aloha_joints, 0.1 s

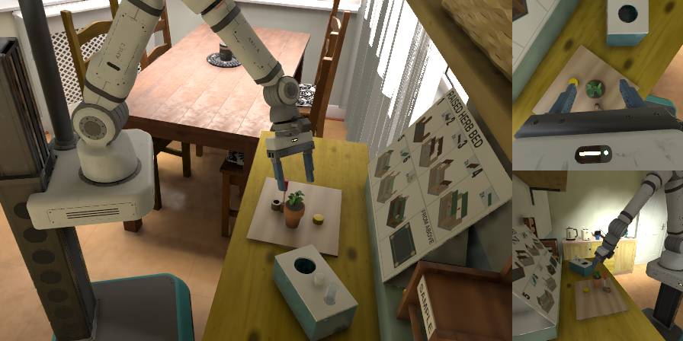R joints 14 21 119 -46 34 -84, 525 -208 159, 14 -44 -88, -95 -30 0, 75. Torso joints 535. Camera 226 -959 761, 20 79 -58, 98 -21 6
[0.246, 0.369, 2.068, -0.798, 0.589, -1.469, 0.68, 0.535]

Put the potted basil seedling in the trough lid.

[0.211, 0.388, 2.086, -0.838, 0.570, -1.411, 0.68, 0.535]
